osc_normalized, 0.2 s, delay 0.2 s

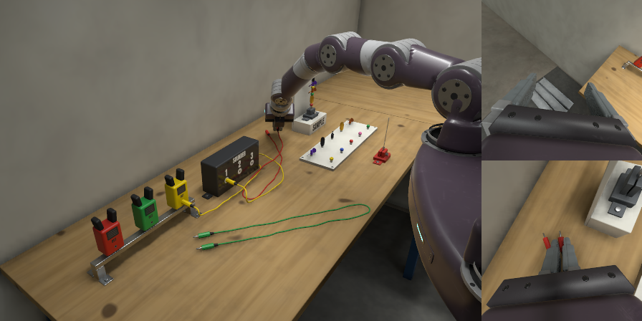R 502 -677 42, 14 -59 -79, -98 -22 -1, 10. L 302 420 232, 82 21 -53, 25 -97 0, 94. Base. Camera 288 582 622, 24 -84 -49, -97 -26 -2

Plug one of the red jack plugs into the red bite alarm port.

[0.031, 0.255, 0.136, 0.004, -0.029, 0.087, 0.99, 0.001, 0.002, -0.001, 0.000, 0.000, 0.000, -1.00, 0.000, 0.000, 0.000]
